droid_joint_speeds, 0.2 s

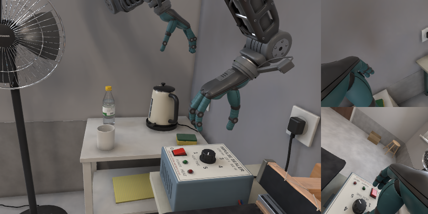R joints 51 45 -93 62 -87 84 20, 387 -397 847, 1 -1 -100, -100 7 -1, 63, tips 15 9 124, 21 86 125, 4 88 125, -12 88 122. L joints 25 20 -73 111 -4 -85 80, 386 -37 984, -1 -11 -99, -100 -4 1, 96, tips 15 12 123, 21 -106 124, 4 -106 125, -13 -107 122. Torso joints 559. Base. Camera 134 -873 1075, 22 91 -34, 98 -21 6

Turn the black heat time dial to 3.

[-0.22, -0.22, 0.15, -0.50, 0.30, -0.17, 0.16, 0.31, 0.000, 0.000, 0.000, 0.000, 0.000, 0.000, 0.000, -0.006, 0.000, 0.000, 0.000, 0.000, 0.00, 0.00, 0.00, 0.00, 0.00, 0.00, 0.00, 0.00, 0.000, 0.000, 0.000, 0.000, 0.000, 0.000, 0.000, 0.000, 0.000, 0.000, 0.000, 0.000, 0.000, 0.000, 0.000, 0.00]
